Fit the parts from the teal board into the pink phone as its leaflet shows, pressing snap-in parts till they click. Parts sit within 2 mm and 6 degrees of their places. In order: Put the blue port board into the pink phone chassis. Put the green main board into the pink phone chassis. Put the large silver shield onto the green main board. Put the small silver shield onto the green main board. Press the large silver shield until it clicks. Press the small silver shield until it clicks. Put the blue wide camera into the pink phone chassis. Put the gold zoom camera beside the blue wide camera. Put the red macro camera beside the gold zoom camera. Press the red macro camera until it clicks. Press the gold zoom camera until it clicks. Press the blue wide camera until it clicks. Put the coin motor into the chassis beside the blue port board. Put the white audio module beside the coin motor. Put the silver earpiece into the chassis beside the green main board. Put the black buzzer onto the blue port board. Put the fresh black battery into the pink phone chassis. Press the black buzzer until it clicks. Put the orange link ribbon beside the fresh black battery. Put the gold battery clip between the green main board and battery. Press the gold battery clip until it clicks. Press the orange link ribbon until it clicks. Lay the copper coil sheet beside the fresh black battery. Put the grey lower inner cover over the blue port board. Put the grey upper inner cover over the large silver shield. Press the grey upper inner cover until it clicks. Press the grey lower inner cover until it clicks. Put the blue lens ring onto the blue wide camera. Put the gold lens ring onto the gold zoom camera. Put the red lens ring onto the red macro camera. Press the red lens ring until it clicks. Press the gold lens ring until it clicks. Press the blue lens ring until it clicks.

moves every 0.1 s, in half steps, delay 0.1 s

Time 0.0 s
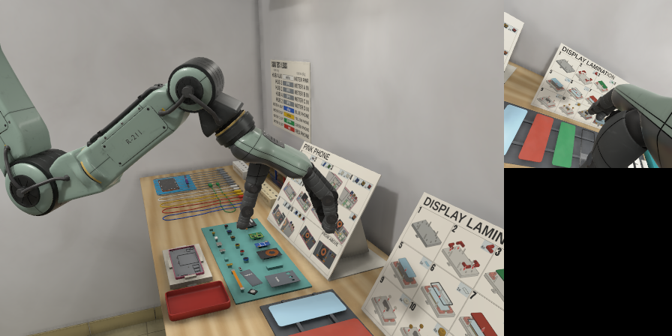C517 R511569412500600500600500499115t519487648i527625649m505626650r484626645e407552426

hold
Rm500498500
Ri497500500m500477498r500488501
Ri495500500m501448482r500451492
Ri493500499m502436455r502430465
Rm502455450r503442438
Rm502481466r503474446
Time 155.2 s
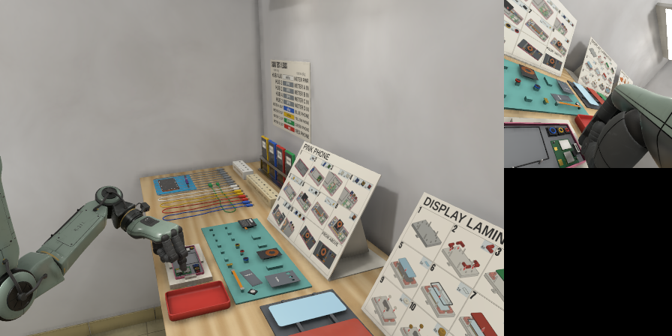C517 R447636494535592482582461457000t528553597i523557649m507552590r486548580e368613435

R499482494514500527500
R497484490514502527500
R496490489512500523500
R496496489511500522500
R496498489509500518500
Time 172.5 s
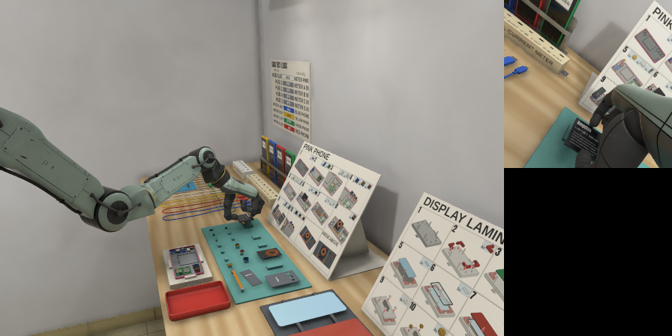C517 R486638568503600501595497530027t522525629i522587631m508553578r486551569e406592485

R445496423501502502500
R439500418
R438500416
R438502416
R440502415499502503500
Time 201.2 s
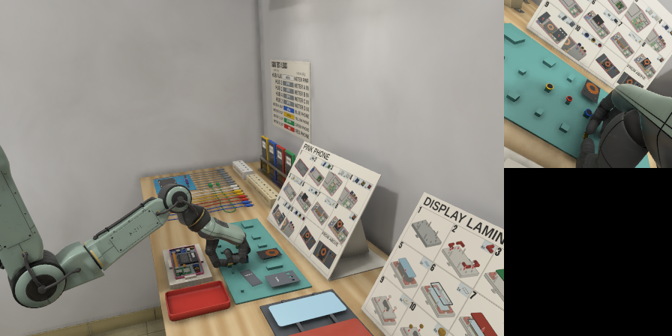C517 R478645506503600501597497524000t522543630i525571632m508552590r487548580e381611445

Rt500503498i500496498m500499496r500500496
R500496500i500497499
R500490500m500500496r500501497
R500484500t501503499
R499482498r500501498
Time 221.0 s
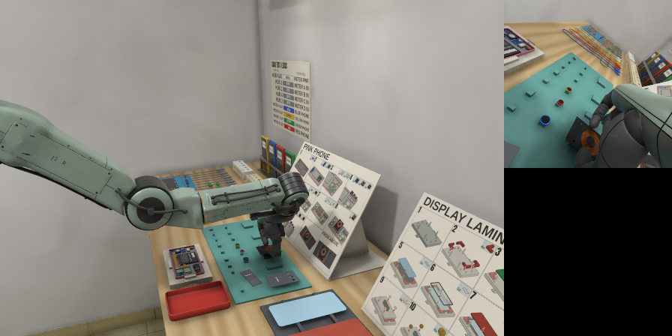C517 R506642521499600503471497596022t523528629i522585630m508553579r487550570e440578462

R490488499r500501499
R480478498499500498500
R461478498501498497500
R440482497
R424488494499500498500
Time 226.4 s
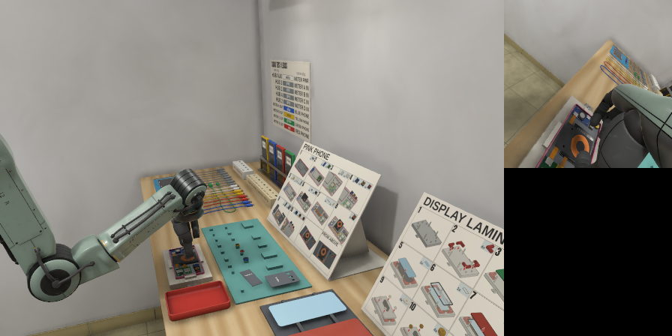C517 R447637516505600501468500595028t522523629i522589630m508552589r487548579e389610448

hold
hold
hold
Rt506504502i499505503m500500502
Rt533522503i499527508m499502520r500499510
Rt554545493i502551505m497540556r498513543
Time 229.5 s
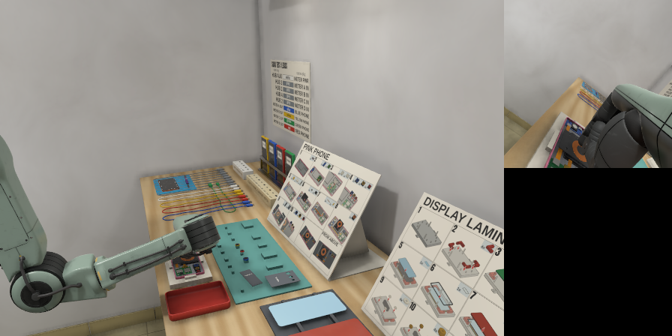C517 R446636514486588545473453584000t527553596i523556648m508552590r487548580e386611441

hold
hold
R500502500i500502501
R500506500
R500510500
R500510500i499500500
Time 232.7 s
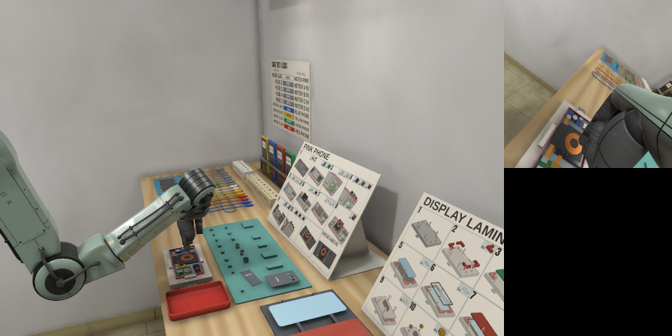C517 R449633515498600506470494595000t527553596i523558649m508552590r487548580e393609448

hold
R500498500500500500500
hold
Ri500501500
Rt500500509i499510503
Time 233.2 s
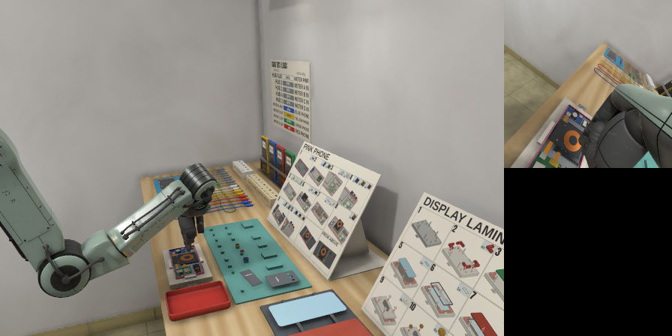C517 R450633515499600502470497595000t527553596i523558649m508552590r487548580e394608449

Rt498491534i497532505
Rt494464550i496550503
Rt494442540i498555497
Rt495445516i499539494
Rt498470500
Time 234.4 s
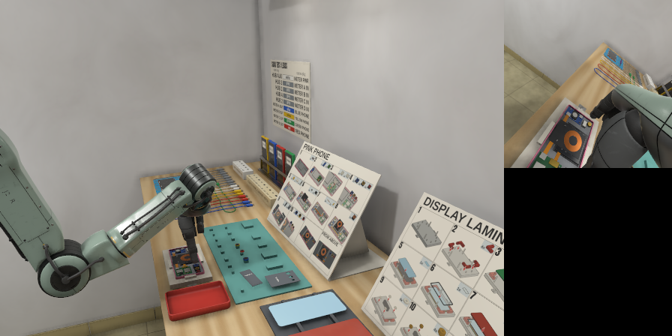C517 R450633515499600502471497596080t520487647i520620650m508552590r487548580e394608449

R524492486500520500500t500513501i500493500
R529494483500524500500t500511500i500496498
R533496480500528500500t500511500i500497498
R535498481499530498500t500510499i500496499
R535498481499528498500t500510493i500493500
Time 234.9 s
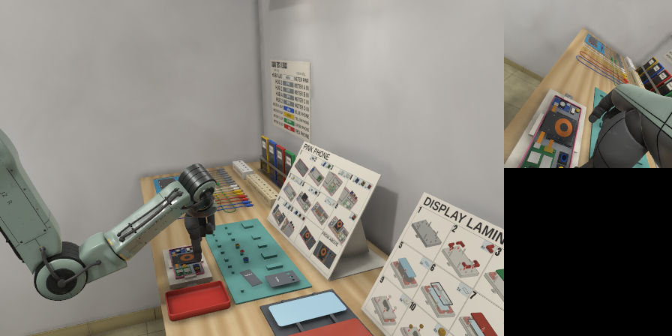C517 R458631510499600503493497600055t520507648i520609650m508552590r487548580e394609447

R535498481500528500500t501511486i500490496
R535498481502528499500t502510483i500490490
R534498479501528497500i501491485
R534500479499528498500t501506494i502492485
R535500481499530498500t500507498i502491491
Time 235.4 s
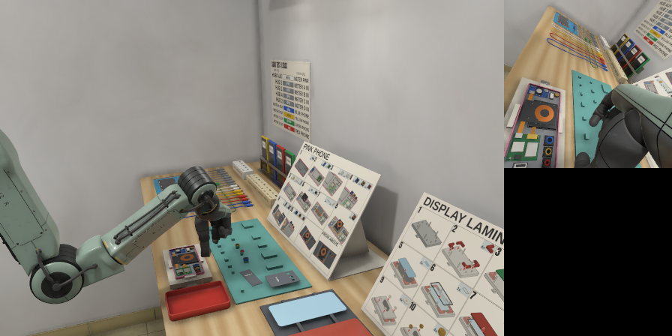C517 R468630505500600503521497598031t522522630i521593637m508552590r487548580e393609445

R534500482500530500500t500504499i502491496
R534500482500528500500t500503499i500497499
R535502481499528498500t500504500i500497500
R534502479499528498500t500497501i501496500m500500499
R533504480499528498500t500499499i501494499m500500497r500500497
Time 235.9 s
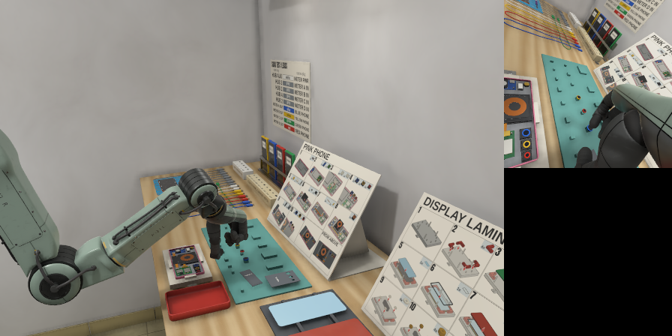C517 R478631500501600503547497588019t522529629i523584631m508552590r487548580e393609444

R534506482499528498500t500501500i500499500m500501500r500500499
R534510482500528500500t501501499i499500500m500500501
R534514482500530500500t501503499i500498499m500500499r500501500
R531516482499530498500t500502500i500501500m500500501r500500501
R527520484499528498500t500501500i500499500m501500500
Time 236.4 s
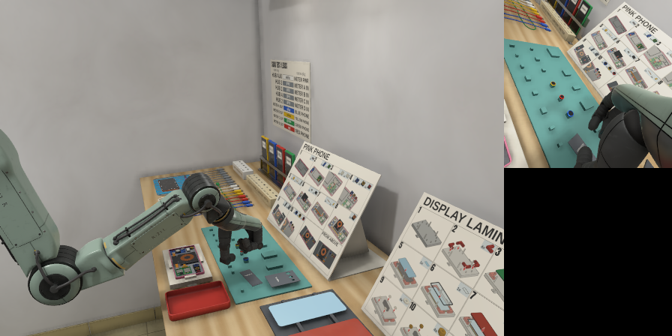C517 R487634494501600502570498572017t523530628i523580630m508552588r487549579e393609444

R522526487499528498500t500501501i500502501m500500501
R517530490499528498500t500501500
R512530493499524498500i500501500
R507528496501520497500
R503522498501518497500
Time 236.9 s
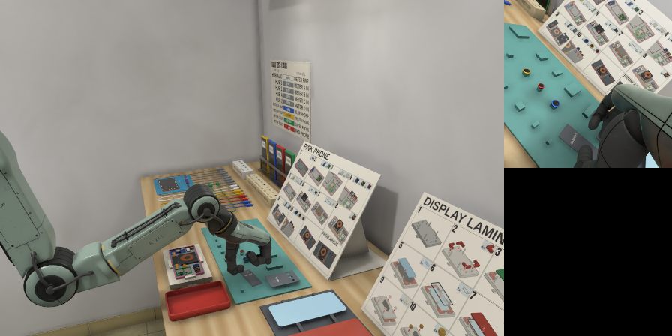C517 R492641491502600502585498552016t522531629i523581630m508552589r487548580e391610443

R502516499499514498500
R500510500
hold
R500500500500500500500
hold
R500500500
R500508500
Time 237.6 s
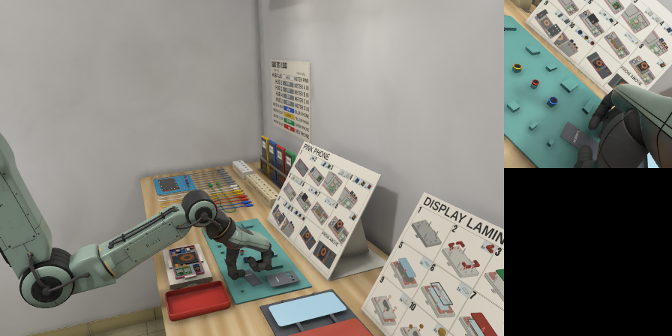C517 R493644491503600501589497545016t522531629i523581630m508552589r487548580e389610443

R500514500
R500514500
R500510500
R500508500
hold
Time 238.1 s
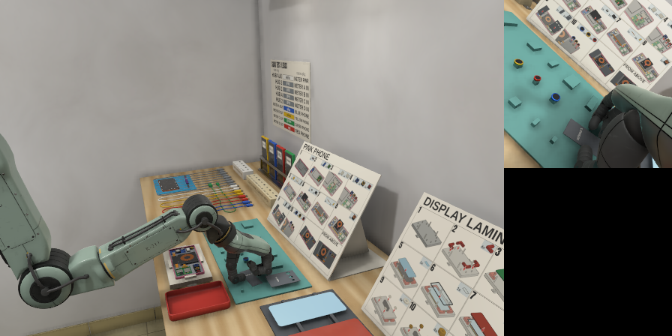C517 R493647491503600501589497545016t522531629i523581630m508552589r487548580e388610443

hold
Rt500502500i500498500
Rt500505500i500495500
hold
Ri501495500
Rt500498500i500499500
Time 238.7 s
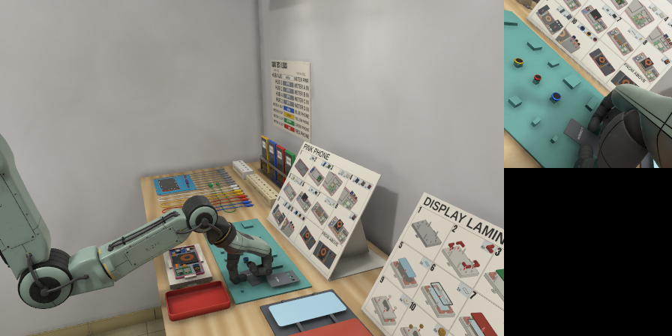C517 R493647491503600501589497545011t522535629i523578631m508552589r487548580e388611443

Rt500500499i500497499m500500499r500500499
Rt500502498i500497498m500500496r500500496
R500496500t500503499i501496499
R500490500t500503499m500500496r500500496
R500484500t500503499i501495498m500500496r500500497
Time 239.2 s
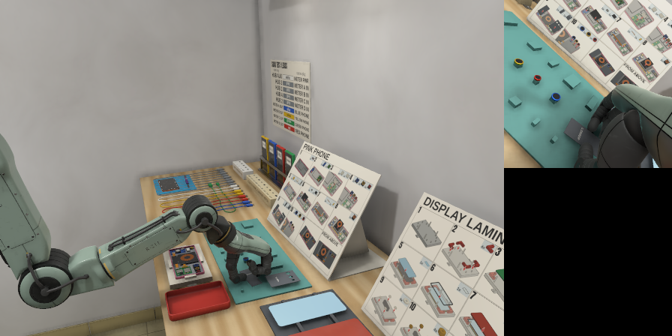C517 R493647491503600501589497545011t522534628i524577631m508552586r487548576e388610443

R500482500r500500497
R500488500m500500496r500501497
hold
Rm500500497r500501498
R500500500m500501498r500501498
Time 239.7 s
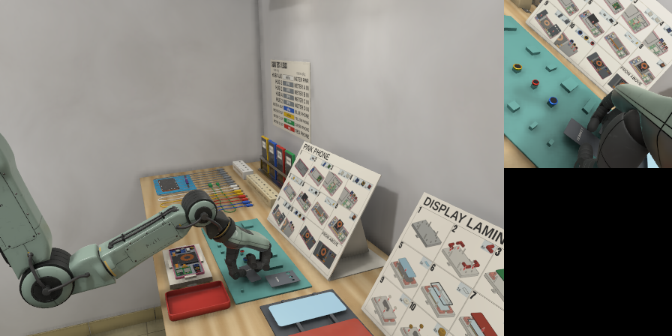C517 R493644491503600501589497545011t523534629i524577631m508552580r487549571e389610443

R500498500
R495486503500492500500
R489476509500482500500
R478474518500474500500
R466476525500470500500
R457484530498466501500
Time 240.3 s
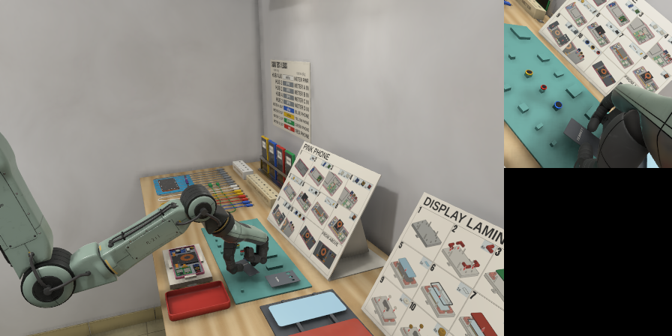C517 R490640493503600502583497556011t523534629i524577631m508553578r487550570e389610443

R455488534498466501500
R454494537500466500500
R453496535500464500500
R453498535500464500500
R453500535500466500500
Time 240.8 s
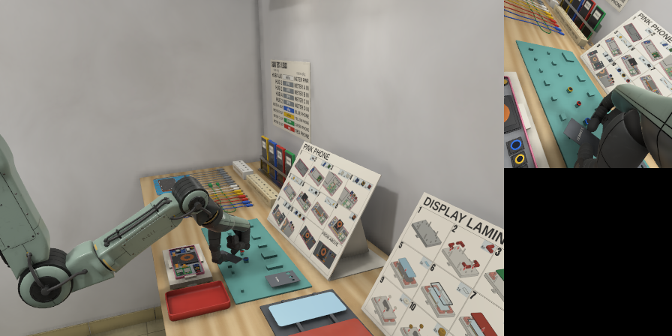C517 R478637503503600501560497580011t523534629i524577631m508553578r487550570e387611444

R453500535500466500500
R453500535500464500500
R453500535500466500500
R454500537500466500500
R453500535500464500500
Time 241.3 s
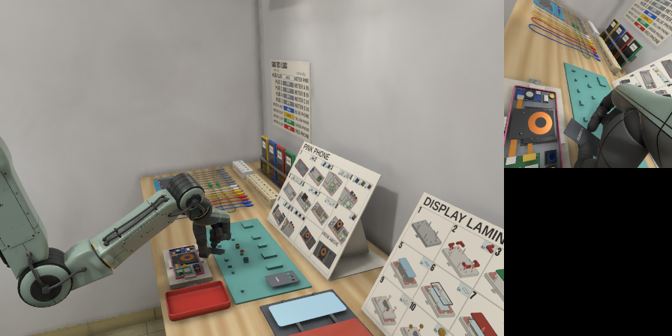C517 R464637512504600502531497595011t523534629i524577631m508553578r487550570e386611445

R453500535501464502500
R453502535501466502500
R454504537500466500500
R455508534500466500500
R457510533502468499500
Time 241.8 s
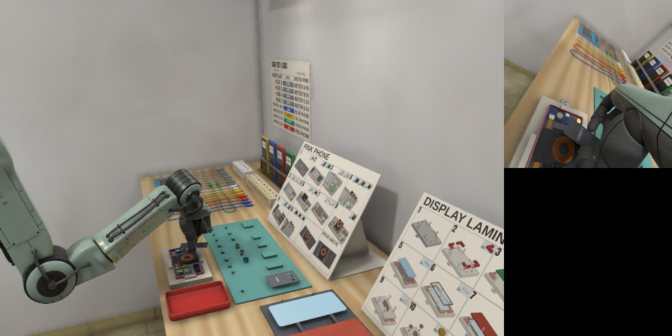C517 R451637523504600502497498600011t523534629i524577631m508553578r487550570e387610448

R461514528502470499500
R471518522501474502500
R484520512501482502500
R491520505501490502500
R497512502500496500500
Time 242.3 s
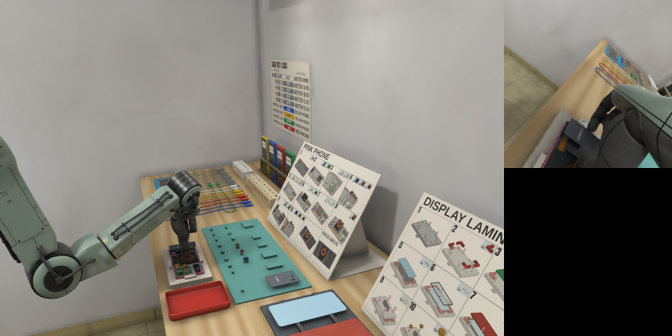C517 R442641529504600504471497596011t523534629i524577631m508553578r487550570e388610450

hold
hold
hold
R500500500499498503500
R500502500499494503500
R500504500498496501500
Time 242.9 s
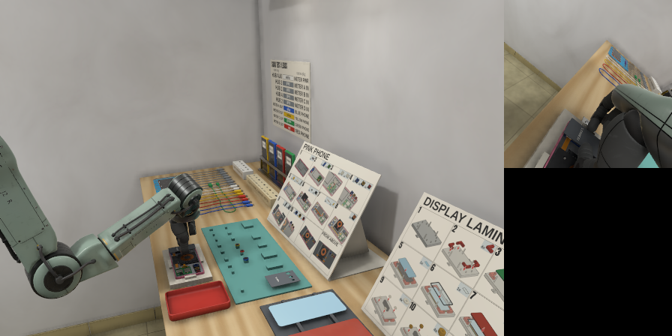C517 R442643530503600504469497595011t523534629i524576631m508553578r487550570e388610450

R500504500t500503499i501497499r500501500
Rt500501500i500499500r500501500
Rt500499500i500501500r500499500
Rr500499500
Rt500498500
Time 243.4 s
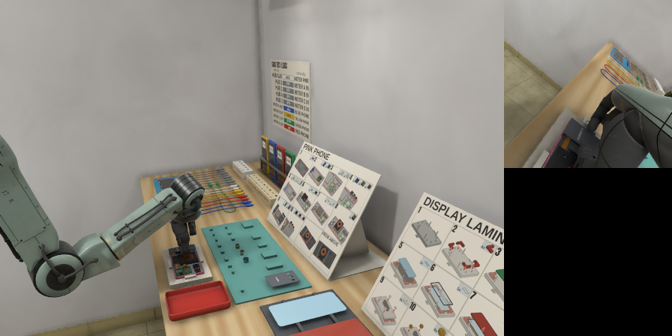C517 R442643530503600503467498595012t523534629i524577631m508553578r487551570e389609451

Ri500502500
Rt500496500i499504500
Ri499504500
Rt500499500i499504500
R500496500
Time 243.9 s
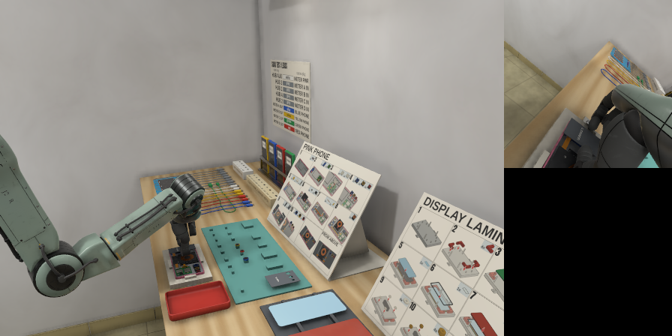C517 R442644530503600503467498595017t523530628i523580630m508553578r487550570e389609451

R500490500i500502501
R503484501t500501500m500499504r500499503
R505482501i500499500m500500507r500499506
R505480501m500500507r500499507
R505482501m500500506r500500506
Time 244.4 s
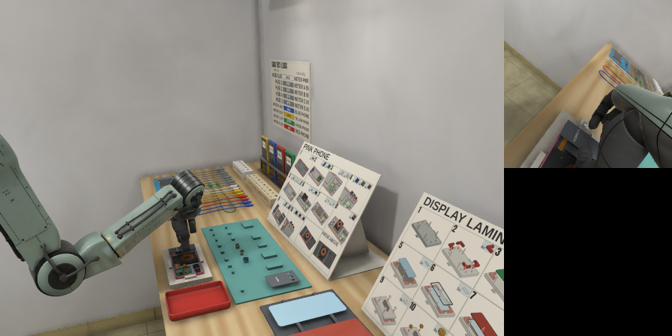C517 R442641530503600503467498595017t523531629i523582631m508553582r487549573e390609451

R504488502m500500504r500500504
Rm500500503
hold
hold
R512496493t500496500i500503500
R526494485t499493500i499507500
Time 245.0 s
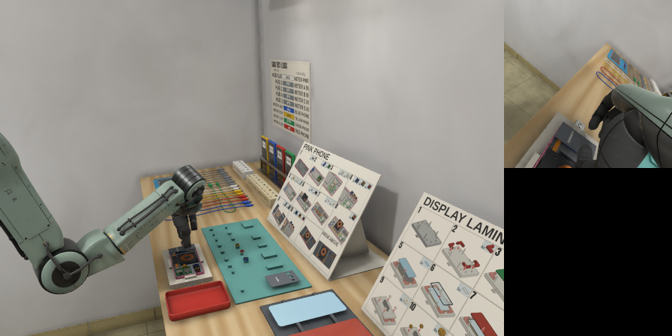C517 R443638530503600503467498595016t523532629i523581630m508553589r487549579e391609452

R540494474t499491502i499509502
R554496465
R570496458i499503501
R579498453498502501500
R586498449
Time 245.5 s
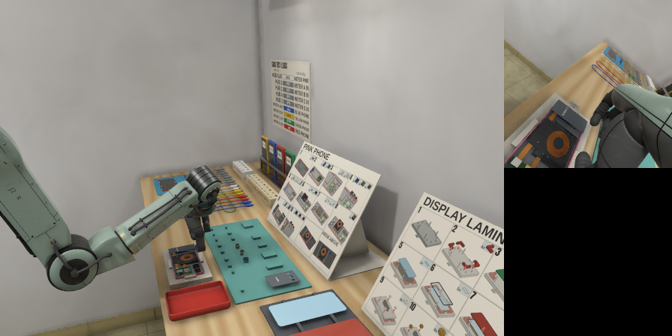C517 R456637522503600504467497594030t522522630i522591632m508553589r487549579e398607453

R586500446498500501500
R588500448
R588500448498502501500
R588498445
R588498445
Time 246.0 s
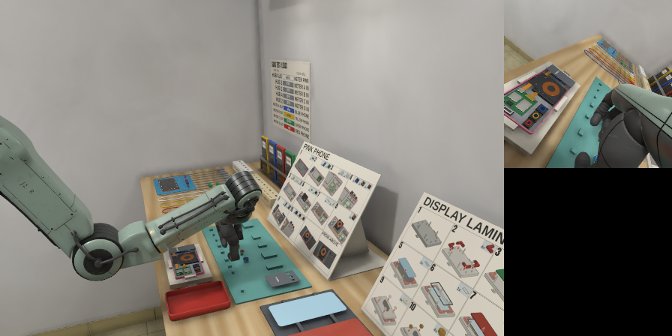C517 R480637508501600503468497595031t522522631i521591632m508553589r487549579e415600451

R588500448500502500500
R584502450
R577504454
R567506460497500499500
R554512465
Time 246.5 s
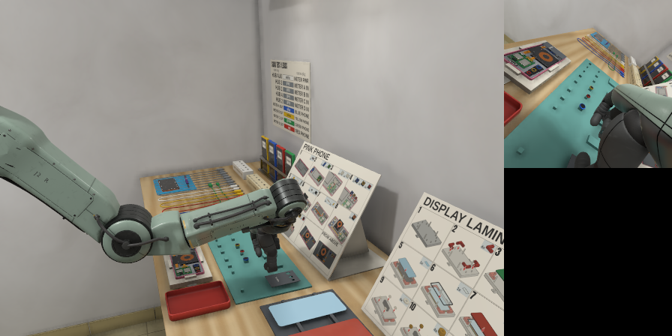C517 R503637493499600504469496595031t522522631i521591632m508553589r487549579e434588448

R541516475
R526518485499502498500
R514518492
R505512497
hold
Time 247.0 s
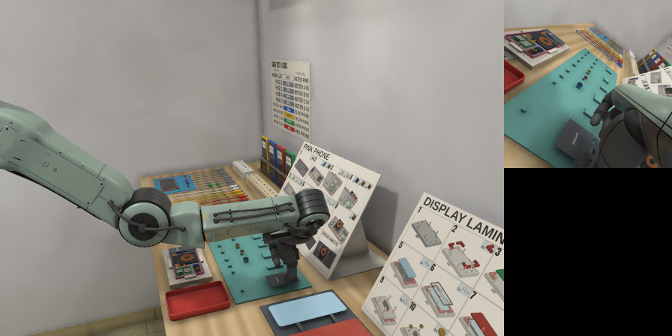C517 R513642487499600503470497595031t522522631i521591632m508553589r487549579e443580446

hold
hold
R500508500
R500516500
R500516500
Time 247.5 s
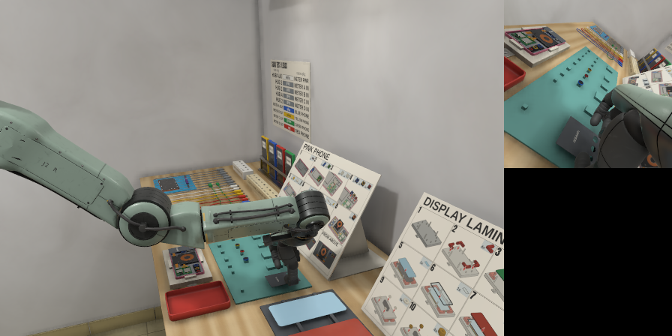C517 R513643487500600502470498595031t522522631i521591632m508553589r487549579e443580446

R500512500
R500506500
hold
hold
Rt501503498i501497498
Rt501505498i501495498
